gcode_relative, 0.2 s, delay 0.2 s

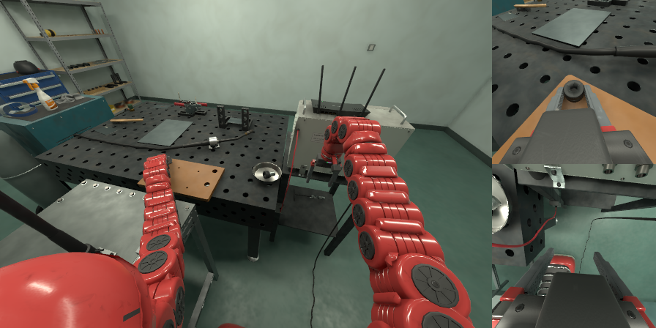R 715 -161 109, 0 0 -100, 0 -100 0, 80. L 746 648 34, 65 50 -57, 62 -79 0, 40. Camera 163 19 632, 73 19 -65, 25 -97 0

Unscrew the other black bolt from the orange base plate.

T1 G91 G1 X1.1 Y0.5 Z0.0
T2 G91 G1 X1.3 Y0.4 Z-0.2 A-0.1 B0.0 C-2.5 S54.2
